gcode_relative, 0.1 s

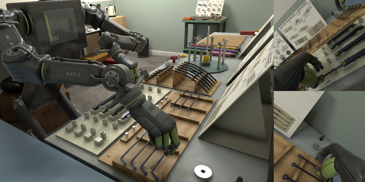R 732 -232 46, 8 0 -100, 100 1 8, 17, tips 15 31 125, 24 63 126, 6 62 126, -10 40 66, -22 39 60. L 391 88 44, 8 0 -100, -100 -3 -8, 14, tips 15 -32 124, 24 -61 125, 7 -62 125, -10 -40 63, -22 -39 58. Base. Camera 934 -618 420, -52 74 -43, 83 56 -6

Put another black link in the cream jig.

T1 G91 G1 X0.0 Y0.0 Z0.0 A0.0 B0.0 C0.0 S16.9
T2 G91 G1 X19.3 Y1.2 Z3.4 A0.0 B0.0 C0.0 S14.2
